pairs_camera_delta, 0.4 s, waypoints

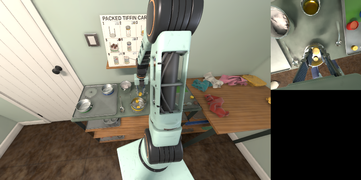R 41 24 755, 1 66 75, 100 -7 6, 29. Base. Head -20 48. Camera 689, 0 -67 -74

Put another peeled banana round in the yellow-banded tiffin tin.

position x=-19 y=+54 z=-22 rotation rx=-0.1 ry=-0.2 rz=+0.2 grip=-4 | base forward=+0 left=+0 turn_left=+0.0 | head pan=+0.5 tilt=-0.2
